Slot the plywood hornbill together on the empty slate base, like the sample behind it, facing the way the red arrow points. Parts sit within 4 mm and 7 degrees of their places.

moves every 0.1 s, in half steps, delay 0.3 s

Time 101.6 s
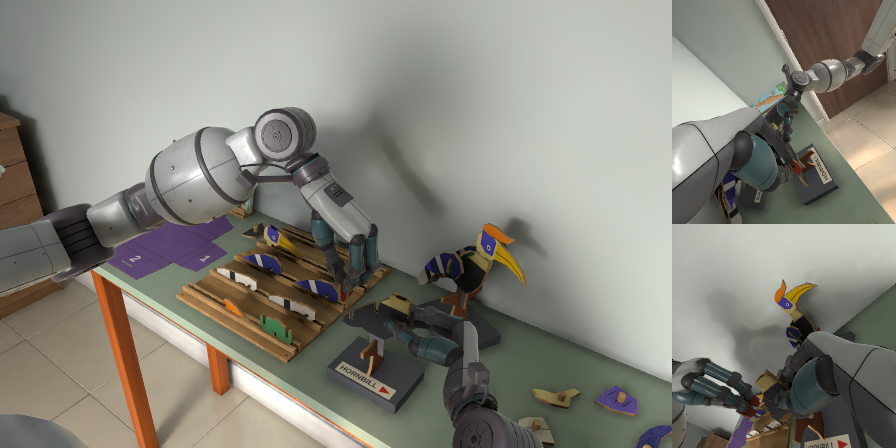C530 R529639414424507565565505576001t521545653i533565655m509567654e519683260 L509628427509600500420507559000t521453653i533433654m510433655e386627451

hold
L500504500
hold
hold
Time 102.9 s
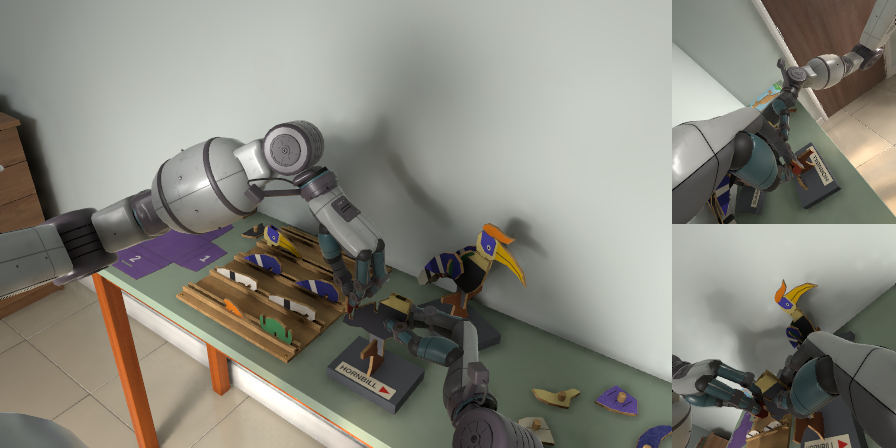C530 R529639414424507565565505576001t521545653i533565655m509567654e519683260 L511633426509600502421506561000t520453653i534433654m507433655e387629450

L500510500t502473489m498515492
L500508500
hold
R503502501 L500506500
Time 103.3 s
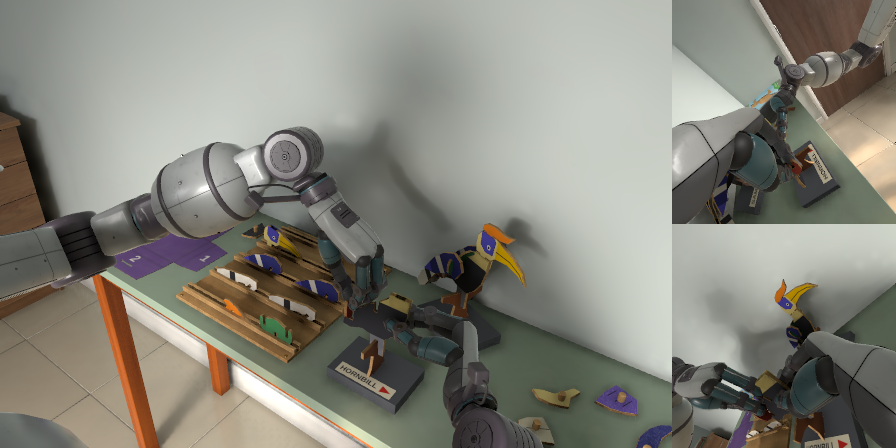C530 R529639414424507565565505576001t521545653i533565655m509567654e519683260 L511635426509600502421506561000t521453653i533433654m510433655e387630450

hold
L500506500
hold
hold
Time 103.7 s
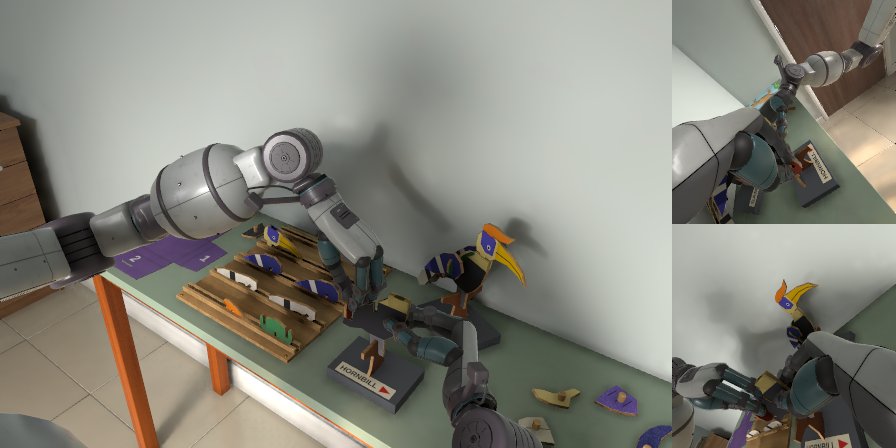C530 R529639414424507565565505576001t521545653i533565655m509567654e519683260 L511635426510600502421507561000t521453653i533433654m511433655e386631450

Lt501486495i499505498m498508496
L500504500t500501500i500501500m500501500
L498502501i500499500m500499500
L497500502
L497498502500500500500t500499500i500499500m500499500
L497496502t500500499i500499500m500499500
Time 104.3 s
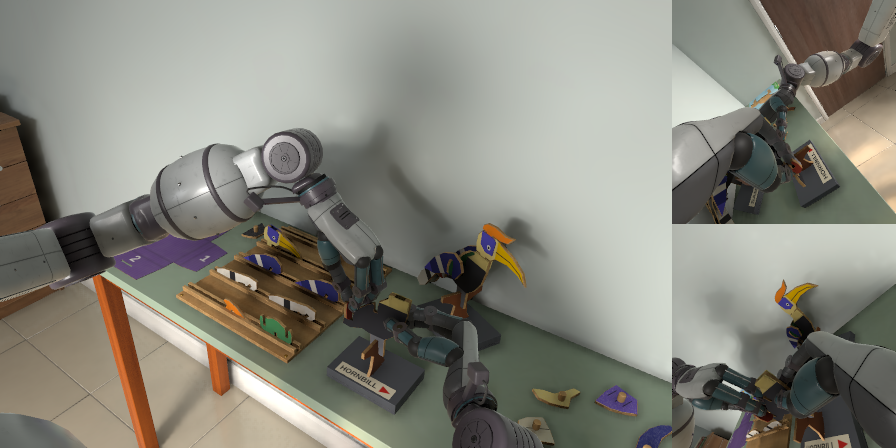C530 R529639414424507565565505576001t521545653i533565655m509567654e519683260 L511635426510600502421507561001t521454653i534433654m510433655e386631450

L498492501t500504499i500495499m500495499
L497486502499500498500t500505500i500494500m500492499
L495482503491498496500m499493499
L494482506483498496500t500501501i500499501m499498500
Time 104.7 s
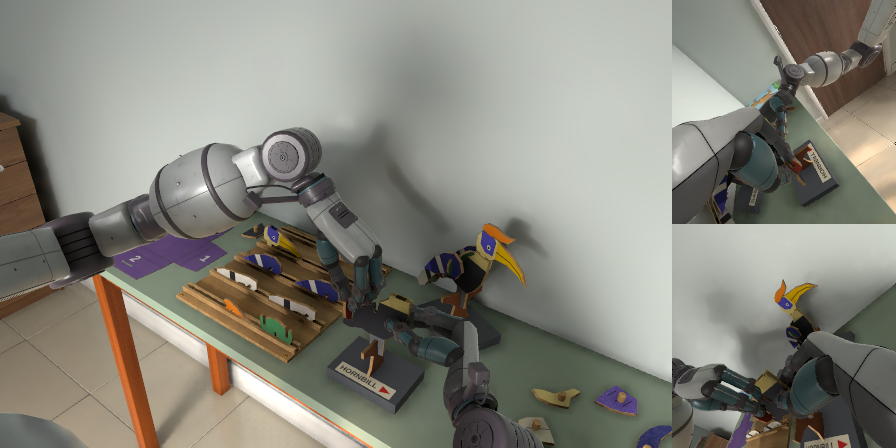C530 R529639414424507565565505576001t521545653i533565655m509567654e519683260 L510635426510600502421506561004t521455653i534430655m511431656e386630450

L495486508482498495500t500499500i500501500m499501500
L497490507485498495500m499502500
Lt500499500
L501500502496500500500
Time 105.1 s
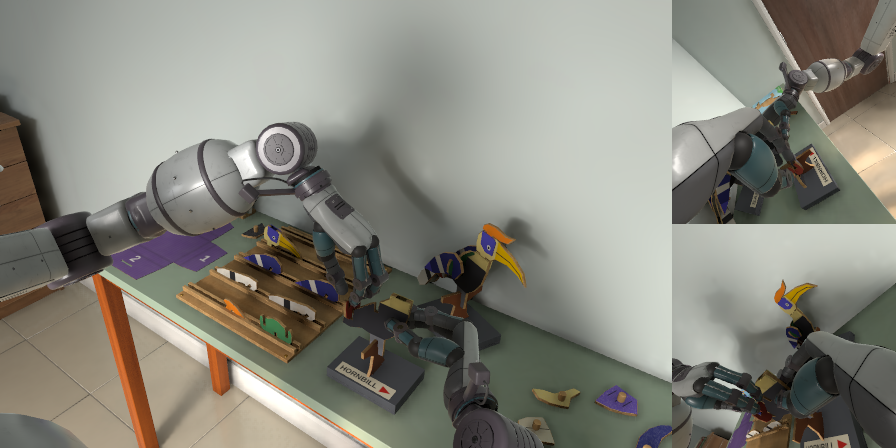C530 R529639414424507565565505576001t521545653i533565655m509567654e519683260 L509632426511599496421512560015t521460653i534425655m510423655e385631450

hold
L500500500500500500500
hold
hold
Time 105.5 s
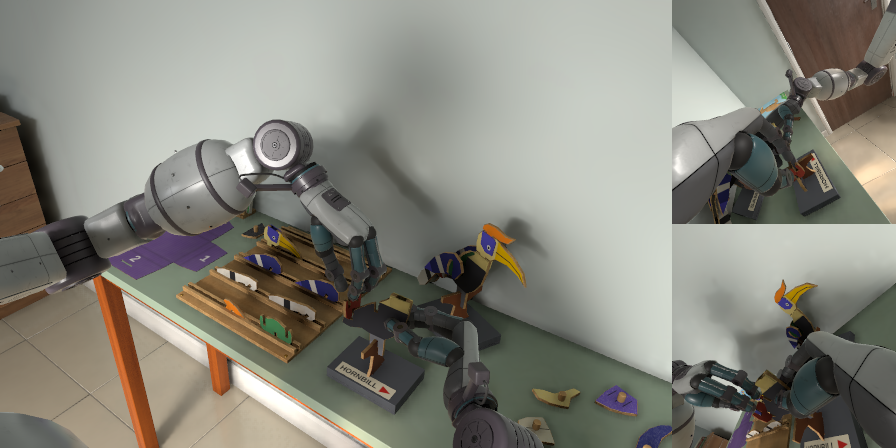C530 R529639414424507565565505576001t521545653i533565655m509567654e519683260 L509630427513598489421517558012t521458653i534426655m509425655e384632449

hold
Lt500496500i500503500m500504500
Lt500495500i500505500m500505500
Rt503517494m499495498 Lt500495500i500505500m500506500
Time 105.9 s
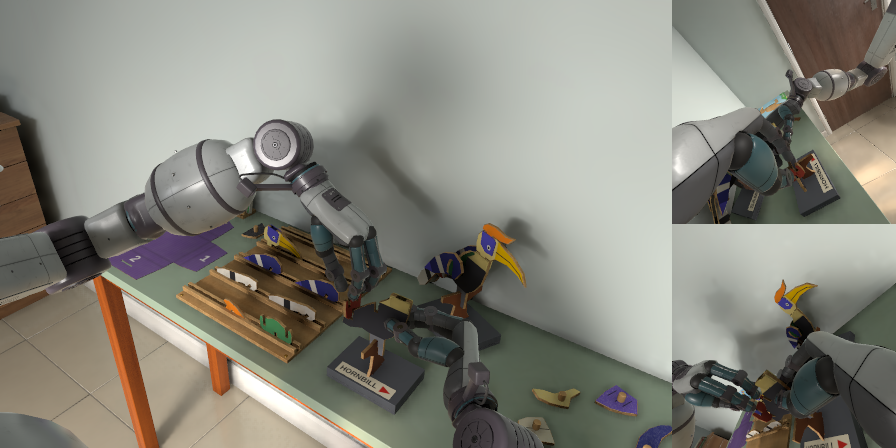C530 R529639414424507565565505576001t521545653i533565655m509567654e519683260 L509630427513598489421517558012t521458653i534426655m509425655e384633449

Lt500495500i500505500m500506500
Lt500495500i500505500m500506500
Lt500499500i500501500m500501500
L500502500t500495498i499503499m500503498
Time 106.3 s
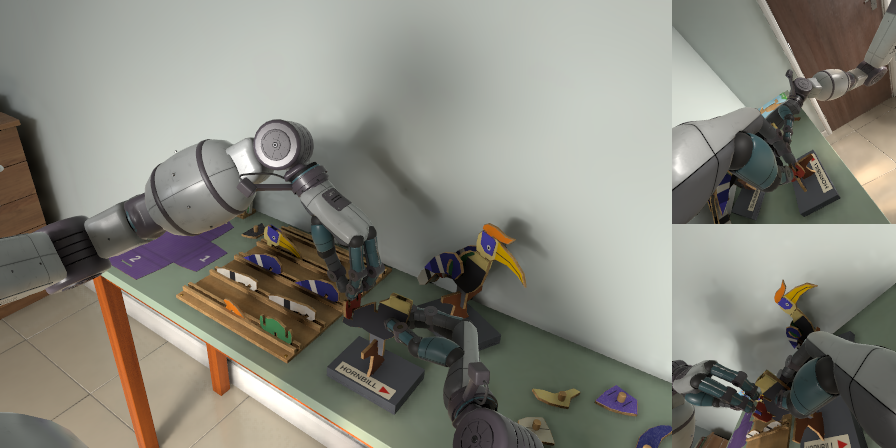C530 R529639414424507565565505576001t521545653i533565655m509568654e519683260 L509630427513598489421517558002t522453653i534431655m509431655e384633449

L500504500497502499500t501488496i499506498m499506497
L500508500t502483494i498509497m499509496
L502510499500502500500t501487495i498507497m499507497
L502512496504500500500t500495499i499503499m500502499
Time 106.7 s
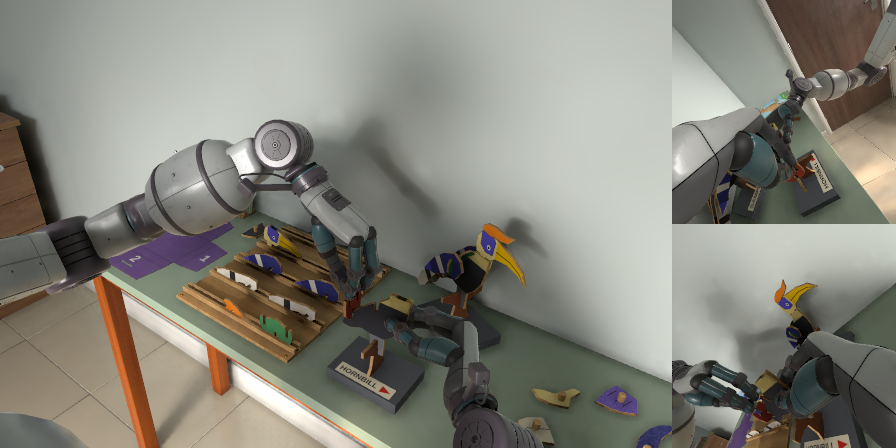C530 R529639414424507565565505576001t521545653i533565655m509568654e519683260 L509631427513598489421518558000t522449653i533435654m509435654e384633449

L501516494504498500500t500499500i500501500m501500500
L501520497503498501500t500499500i501500500m500499501
L500524500t500499499i500501500
L500524500
